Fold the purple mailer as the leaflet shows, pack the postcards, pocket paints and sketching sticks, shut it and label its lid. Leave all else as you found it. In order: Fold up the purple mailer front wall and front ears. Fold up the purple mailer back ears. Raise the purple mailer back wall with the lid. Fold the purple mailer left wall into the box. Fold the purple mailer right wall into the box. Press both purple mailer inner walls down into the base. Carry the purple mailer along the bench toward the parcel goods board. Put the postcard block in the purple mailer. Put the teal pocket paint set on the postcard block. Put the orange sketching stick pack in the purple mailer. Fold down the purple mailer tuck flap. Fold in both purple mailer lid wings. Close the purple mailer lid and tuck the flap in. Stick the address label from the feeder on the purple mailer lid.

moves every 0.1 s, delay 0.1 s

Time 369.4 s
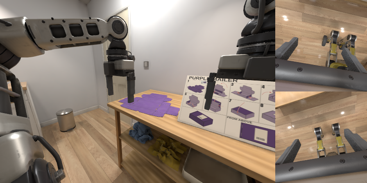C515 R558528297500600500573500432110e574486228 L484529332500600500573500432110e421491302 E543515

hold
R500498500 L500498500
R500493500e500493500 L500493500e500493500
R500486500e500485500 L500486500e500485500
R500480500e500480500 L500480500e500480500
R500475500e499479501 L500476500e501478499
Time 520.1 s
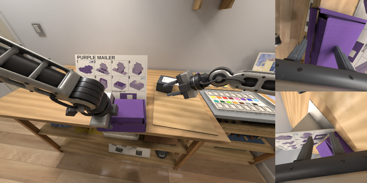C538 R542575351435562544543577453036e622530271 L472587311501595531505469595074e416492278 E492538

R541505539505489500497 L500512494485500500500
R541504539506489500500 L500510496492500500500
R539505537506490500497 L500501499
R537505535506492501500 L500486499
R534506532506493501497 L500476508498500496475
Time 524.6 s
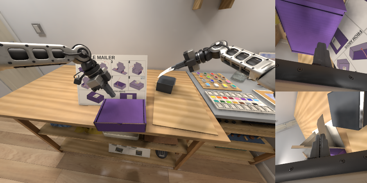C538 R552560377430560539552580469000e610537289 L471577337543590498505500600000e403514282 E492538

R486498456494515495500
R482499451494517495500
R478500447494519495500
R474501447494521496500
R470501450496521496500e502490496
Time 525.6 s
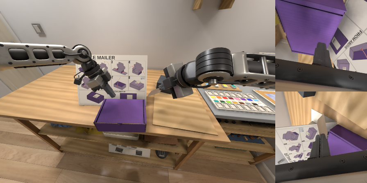C538 R521562331478572566523570432000e606527293 L471577337542591498505500600000e403514283 E492538

R452504480504520500500
R453505486505519501500e413487540 L500500500
R455506490505517501500e415478523
R460505494504513501500e431473509
R464504497503508501500e445474499
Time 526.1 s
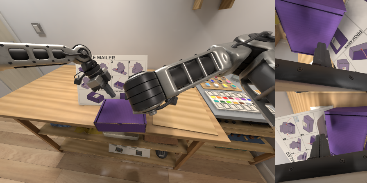C538 R498564324500565576501576435000e563516311 L471577337543590498505499600000e404514283 E492538

R470504500e460479495
R476503501500501500500e472483494
R486501500e485490496
R494500500e494496498
hold
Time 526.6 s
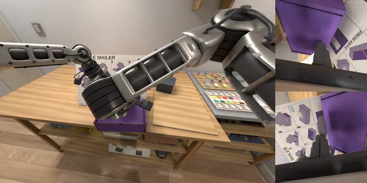C538 R487565324503565576498576435000e549508309 L471577337543590498505499600000e404514283 E492538

hold
R500510501
R500519501
R499520496
R499516490 L502500500
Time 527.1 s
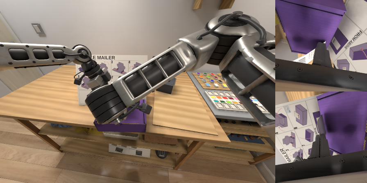C538 R487572323503565576498576435000e547512309 L471577337543590498505500600000e403514282 E492538

R500515487 L516502499
R500516488 L531506498500499501500
R500517491 L537512497
R500518493 L534516497
R500518495 L524518499500499500500
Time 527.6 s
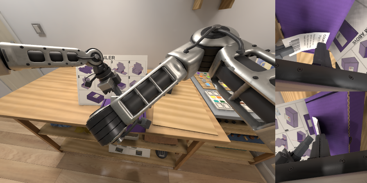C538 R487580318502565576498576435000e542517310 L485581336542591499504500600000e412515288 E492538

R500517497 L515518500e512505507
R500511499 L507517500e507506505
R500504500 L502515500e503506503
L500510500
R500500500500500500514
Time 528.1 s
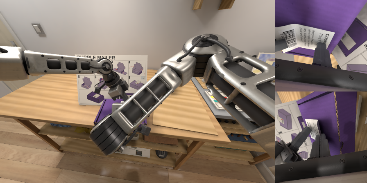C538 R487585318503564577498577436001e541520311 L489588336542591499503499600000e415517290 E492538

L499508500499500500500
hold
hold
R500499499499500500500 L499506499
R500494498493500500500 L499501497
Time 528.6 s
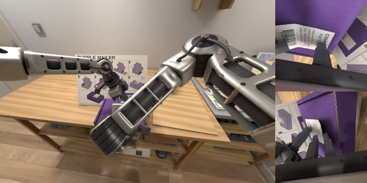C538 R487585317503565576498576435014e541520311 L489588336543591499503499600000e415518290 E492538

R502487496486500500512 L499496493
R511480493480500501500 L500495483
R523475491478500501533 L500497476
R535476492481500501500 L499506480
R543481492484500500522 L499511489
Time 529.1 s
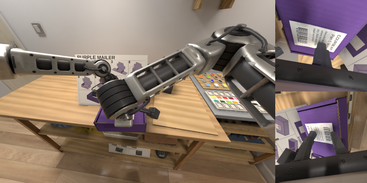C538 R496574313501586551497551414047e561515311 L489588328542591499503500600000e411515287 E492538

R546484491486500500500 L500503493
R547486488487500500521 L500495490
R546488485487500500500 L500495481
R543490484487501500500 L499498474e493488492
R527494490492501499500 L499506479
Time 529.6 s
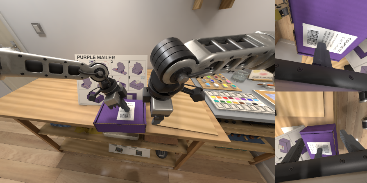C538 R520567306500596528497528404090e591516301 L489587320542591499503500600000e408511285 E492538

R510498496497500499500 L500510490
R500501500 L499498497
L497482498499500501530
L485467498500500500500
L468462496500500500540
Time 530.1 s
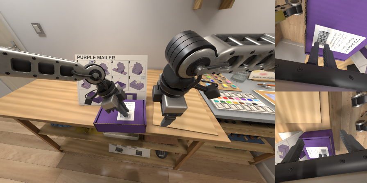C538 R522567305501597526498526403090e593516300 L486581317542591499503500600030e405508281 E492538

L456466492500500500530
L450474489500500500537e464497463
L447481487e465502460
L449487487e469508463
L468494492e482506477
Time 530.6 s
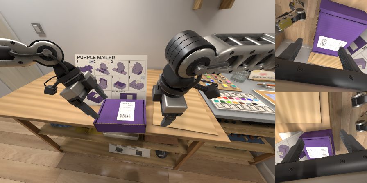C538 R522566305501597526497526403090e593516300 L460568311542591499502499600090e386508261 E492538

L489498497
hold
hold
hold
hold
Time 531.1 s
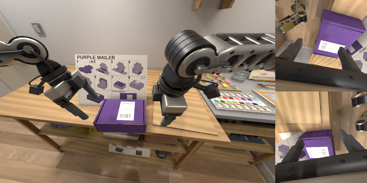C538 R522566305501597526497526403090e593516300 L457567310542591499503500600090e385508259 E492538

hold
hold
hold
hold
hold
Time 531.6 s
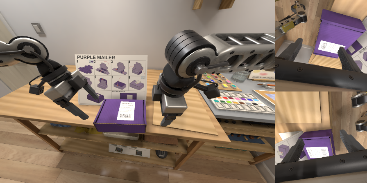C538 R522566305501597526497526403090e593516300 L457567310542591499503500600090e385508259 E492538

done
